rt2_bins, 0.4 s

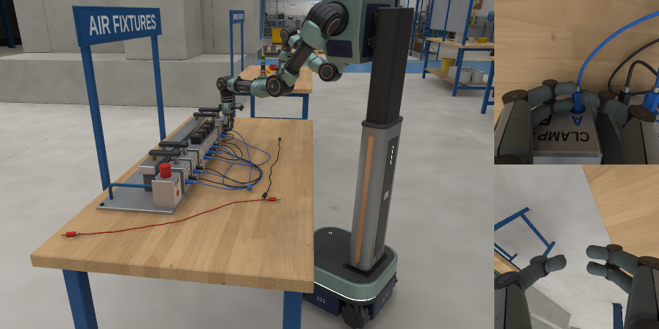R 596 -250 262, 32 -24 -92, -9 96 -28, 23, tips 0 -21 130, 12 19 131, -12 20 131. L 565 241 35, -2 -1 -100, -51 86 0, 4, tips 0 12 130, 12 -8 131, -12 -10 131. Base. Camera -720 1589 584, 61 -70 -37, -76 -65 -1

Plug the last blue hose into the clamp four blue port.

0 127 127 128 128 128 128 208 128 128 128 128 128 128 128 128 128 131 130 129 128 128 128 255 128 128 128 128 128 128 128 128 128 128 128 128
